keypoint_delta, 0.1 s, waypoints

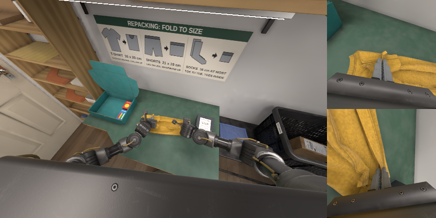R 164 743 396, 13 77 62, 16 -64 75, 4. L -88 729 430, 16 65 75, 98 0 -21, 3. Base. Head 6 54. Camera 768, 0 81 58, 100 0 0

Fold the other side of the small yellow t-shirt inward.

R500500501499503496501497503 L500503496495500501504500499 B500500500 E501500
